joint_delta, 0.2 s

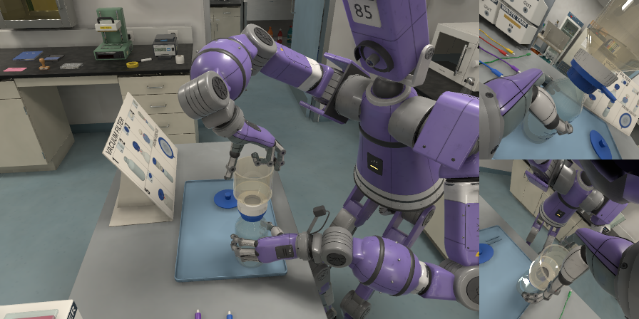R joints 146 10 -121 61 -22 107 58, 466 -41 297, 0 0 -100, -97 22 0, 96, tips 15 -10 124, 24 103 125, 7 103 125, -10 40 66. L joints 42 33 -41 117 40 -31 75, 465 -48 93, 0 -94 -34, -100 0 0, 79, tips 15 1 124, 21 -92 125, 4 -94 125, -13 -94 121. Torso joints 437. Base. Camera 819 422 712, -47 -69 -56, -82 57 0

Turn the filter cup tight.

R500500500500500500500499t500499499i500502499m500502500r500500500 L499499501501498499501486t500499500i500500500 B500500500
